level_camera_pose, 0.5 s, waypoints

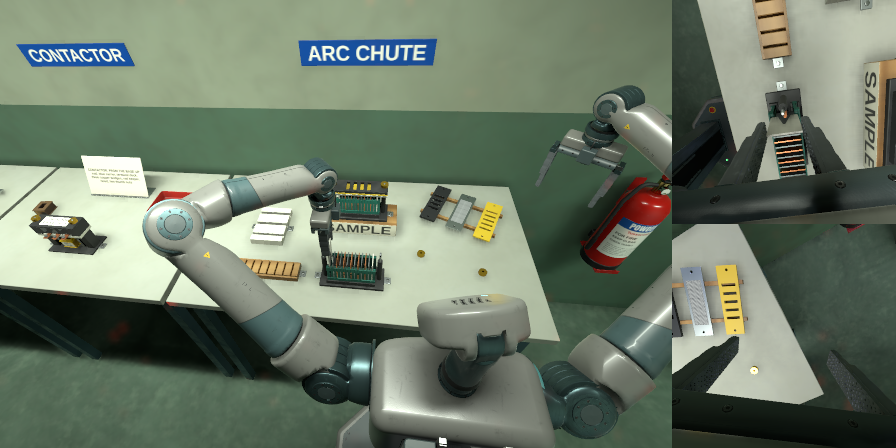R 612 646 696, 0 100 0, 73 0 -68, 128. L -68 752 621, 0 100 0, 13 0 99, 50. Base. Camera 923, -4 73 68, 100 6 0
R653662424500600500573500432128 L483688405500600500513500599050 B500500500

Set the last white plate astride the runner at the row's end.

R653661424 L483691405499600500513500599040
